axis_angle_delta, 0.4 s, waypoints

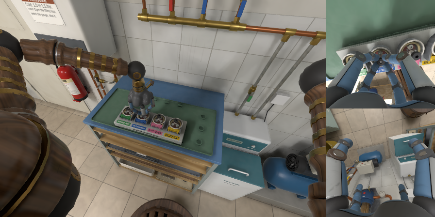R 517 -705 259, 0 0 -100, 84 54 0, 195, tips 0 -110 179, 109 0 179, 0 109 179, -109 0 179. L 567 302 90, 0 0 -100, 53 -85 0, 18, tips 0 19 178, 18 -1 178, -1 -18 178, -19 1 178. Base. Camera 112 25 709, 63 21 -75, 32 -95 0

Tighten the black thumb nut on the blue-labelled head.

right position: 0.0 0.0 0.0; middle: 0.0 0.0 0.0
left position: -0.1 0.0 0.2; rotation: -0.01 0.00 -1.00 17.0; gripper: 0.2; thumb: 0.0 -1.6 -0.9; index: -2.4 0.5 -1.5; middle: 0.5 2.2 -1.4; ring: 2.3 -0.5 -1.4
base: 0.0 0.0 0.0
